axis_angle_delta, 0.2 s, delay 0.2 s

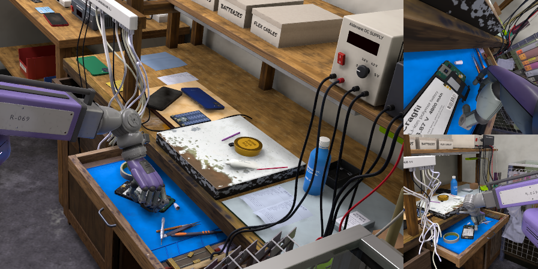R 451 306 16, -11 -19 -98, 92 -38 -3, 30, tips 15 14 108, 15 81 108, 6 36 87, -9 31 78, -18 32 70. Camera 773 -900 934, -14 87 -48, 97 21 10

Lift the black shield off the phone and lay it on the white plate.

position: 0.1 0.2 -0.2; gripper: 3.3; thumb: 0.0 -0.3 0.4; index: 0.0 0.2 0.4; middle: 0.0 0.0 0.0; ring: 0.0 0.0 0.0; little: 0.0 0.0 0.0
